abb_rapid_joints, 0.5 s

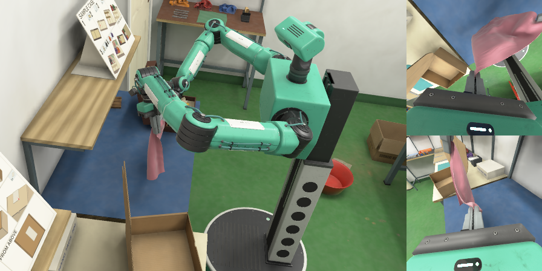R joints 98 42 -117 114 -58 5 -39, 561 -9 1005, 24 86 -45, 97 -25 3, 2. L joints 109 31 -103 95 112 -103 20, 556 168 1098, -23 21 -95, -66 -75 0, 2. Torso joints 650. Base. Camera 417 1350 2007, -3 -79 -61, -99 -6 13
T_ROB_R: MoveAbsJ [97.8,42.1,-117.2,113.8,-57.8,5.2,-39.3], vmax, fine, tool0;
T_ROB_R: g_MoveTo 1.8;
T_ROB_L: MoveAbsJ [109.1,31.0,-103.3,94.7,111.9,-102.7,20.3], vmax, fine, tool0;
T_ROB_L: g_MoveTo 1.8;
Set_torso [649.9];
Set_base [0.0,0.0,0.0];

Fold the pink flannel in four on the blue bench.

T_ROB_R: MoveAbsJ [102.8,41.4,-115.7,112.9,-58.2,21.0,-36.9], vmax, fine, tool0;
T_ROB_R: g_MoveTo 2.9;
T_ROB_L: MoveAbsJ [108.7,32.2,-103.3,99.7,107.3,-103.0,8.2], vmax, fine, tool0;
T_ROB_L: g_MoveTo 2.9;
